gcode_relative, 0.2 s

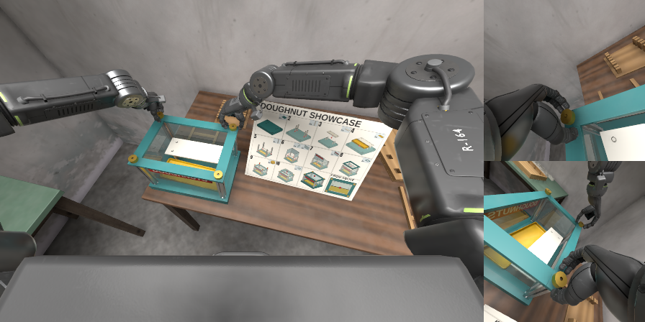R 546 32 207, 1 -2 -100, 25 97 -2, 35, tips 13 16 105, 20 63 105, 5 64 105, -8 34 53, -18 33 47. L 599 296 207, -1 0 -100, -99 -16 1, 35, tips 13 -16 104, 20 -63 105, 5 -63 105, -8 -34 54, -18 -33 47. Base. Head 0 58. Camera 123 1 670, 52 0 -85, 0 -100 0

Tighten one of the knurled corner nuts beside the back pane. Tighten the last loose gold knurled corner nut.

T1 G91 G1 X0.1 Y-0.5 Z-0.1 A-0.1 B0.2 C21.5 S35.0
T1 M100 (little) -0.4 0.0 1.0
T2 G91 G1 X-0.1 Y-0.5 Z0.2 A0.3 B-0.1 C12.8 S34.2
